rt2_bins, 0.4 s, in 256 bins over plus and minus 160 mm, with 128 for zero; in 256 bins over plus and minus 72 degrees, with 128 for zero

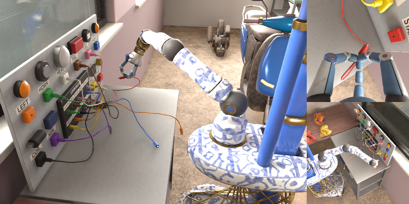R 589 -339 99, 42 31 -85, 59 -80 0, 0, tips 0 -8 133, 8 2 129, -3 6 134. Base. Camera 264 972 742, 11 -85 -51, -99 -13 1

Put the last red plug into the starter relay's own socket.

0 175 125 120 144 129 97 241 128 129 128 128 128 128 128 128 128 128 128 128
